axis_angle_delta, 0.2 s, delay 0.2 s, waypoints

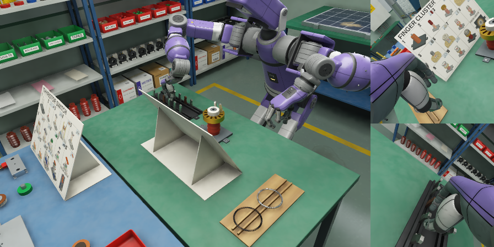R 466 -311 67, 0 0 -100, 0 -100 0, 11, tips 15 28 125, 15 65 126, 7 43 74, -10 41 66. L 439 305 204, 1 0 -100, -90 43 -1, 33, tips 15 -22 124, 24 -71 125, 6 -71 125, -10 -40 66. Base. Camera 1175 740 794, -49 -65 -58, -76 64 -7

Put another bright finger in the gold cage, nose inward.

right position: 0.1 0.0 -0.4; rotation: -0.40 -0.84 0.38 0.3; gripper: 1.2; thumb: 0.0 0.0 0.0; index: 0.1 0.1 0.0; middle: 0.0 0.0 -0.2; ring: 0.0 0.0 0.0
left position: 0.0 0.1 0.0; gripper: 3.4; thumb: 0.0 0.0 0.0; index: 0.0 0.0 0.0; middle: 0.0 -0.1 0.0; ring: 0.0 0.0 0.0
base: 0.0 0.0 0.0
